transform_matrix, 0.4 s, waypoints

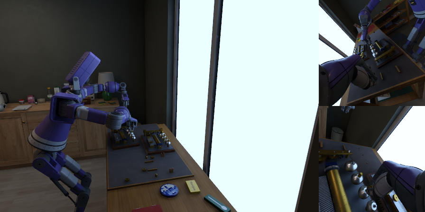R 492 36 118, 2 2 -100, 77 64 3, 3, tips 15 33 124, 16 57 126, 6 45 62, -10 43 55. L 473 432 205, 0 0 -100, -17 99 0, 0, tips 15 -41 124, 23 -50 125, 6 -50 125, -10 -41 61. Base. Camera 317 -1503 748, 25 93 -27, 97 -26 0
right matrix: -0.636 0.771 0.022 0.492 0.771 0.636 0.022 0.036 0.002 0.031 -1.000 0.118; gripper: 0.003; thumb: 0.015 0.033 0.124; index: 0.016 0.057 0.126; middle: 0.006 0.045 0.062; ring: -0.010 0.043 0.055
left matrix: -0.985 -0.172 0.002 0.473 -0.172 0.985 0.001 0.432 -0.002 0.000 -1.000 0.205; gripper: 0.000; thumb: 0.015 -0.041 0.124; index: 0.023 -0.050 0.125; middle: 0.006 -0.050 0.125; ring: -0.010 -0.041 0.061
base: 0.000 0.000 0.000

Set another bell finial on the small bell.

right matrix: -0.637 0.771 0.023 0.493 0.771 0.636 0.022 0.036 0.002 0.032 -0.999 0.110; gripper: 0.000; thumb: 0.017 0.045 0.121; index: 0.017 0.045 0.122; ring: -0.010 0.043 0.056
left matrix: -0.985 -0.172 0.002 0.473 -0.172 0.985 0.001 0.432 -0.002 0.000 -1.000 0.204; thumb: 0.015 -0.045 0.123; index: 0.023 -0.048 0.124; middle: 0.006 -0.048 0.124
